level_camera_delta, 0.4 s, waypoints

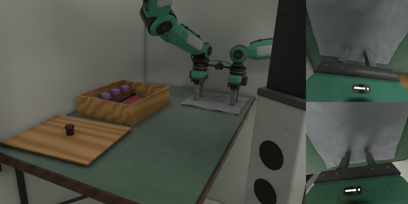R 358 354 1115, 0 100 1, 48 0 88, 46. L 216 353 1197, 0 100 0, -48 0 -88, 48. Base. Camera 371, 0 31 95, 100 -1 0

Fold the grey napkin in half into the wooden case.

R500505500 L499506499 B500500500
